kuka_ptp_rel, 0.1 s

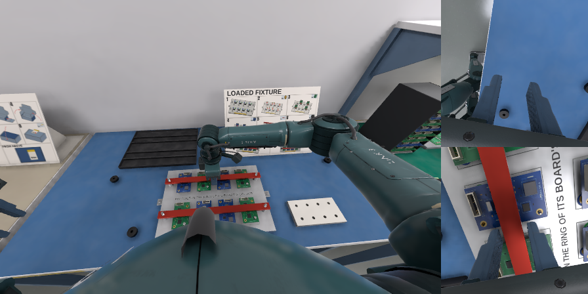R joints 76 16 -96 92 -105 83 -10, 424 -15 45, 0 -3 -100, -100 2 0, 32. L joints 110 108 -102 128 -91 99 -71, 262 447 188, 0 0 -100, 100 -2 0, 32. Torso joints 457. Base. Camera 110 -8 536, 70 -7 -72, -10 -99 0

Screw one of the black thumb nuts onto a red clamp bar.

R: PTP_REL {A1 0.82, A2 0.05, A3 0.53, A4 -0.08, A5 0.84, A6 0.64, A7 -0.89}
R: GRIP(41.6)
